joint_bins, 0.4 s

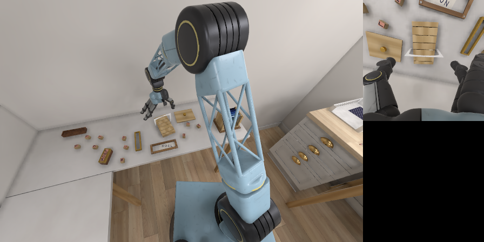R joints -30 33 2 99 -2 49 -84, 635 358 167, 0 -1 -100, -47 88 -1, 142, tips 0 -84 176, 30 122 159, 0 82 178, -30 125 157. Torso joints 559. Camera 17 206 825, 63 2 -78, 3 -100 0

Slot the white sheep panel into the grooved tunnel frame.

127 134 129 129 127 121 130 238 128 128 128 128 128 128 128 128 128 128 128 128 128
